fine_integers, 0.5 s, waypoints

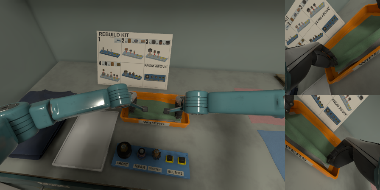R 556 -104 40, 0 0 -100, 100 1 0, 0, tips 15 34 124, 20 46 124, 5 47 124. L 557 107 39, 0 0 -100, -100 0 0, 0, tips 17 -45 125, 22 -59 125, 4 -47 126. Base. Head 7 45. Camera 159 10 540, 71 9 -70, 12 -99 0
55633,-10355,3980,-22146,-22262,-29,0,1494,3380,12415,2016,4612,12418,466,4653,12398,55656,10687,3935,-22205,22167,24,0,1705,-4499,12451,2158,-5862,12477,413,-4714,12591,0,0,0,1211,7791

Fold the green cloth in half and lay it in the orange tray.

59604,-9872,7980,-22288,-22138,-53,0,1599,4339,12116,2029,4188,12266,474,4495,12316,59627,11170,7935,-22162,22272,62,0,1629,-5524,12073,2115,-5427,12342,458,-4256,12355,0,-60,-2,1231,7786
